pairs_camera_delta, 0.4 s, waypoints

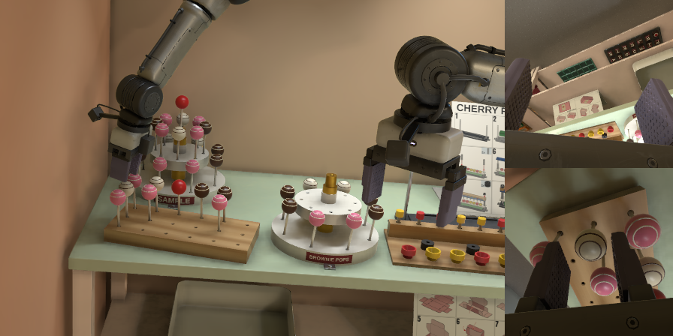R -275 5 1629, -24 89 38, 31 -30 90, 40. L 201 44 973, -8 94 34, -80 -27 54, 94. Base. Camera 724, 8 -94 -34

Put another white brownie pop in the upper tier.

R: position x=+2 y=+37 z=+12 rotation rx=-0.3 ry=+0.6 rz=-1.9 | L: position x=+0 y=+0 z=+0
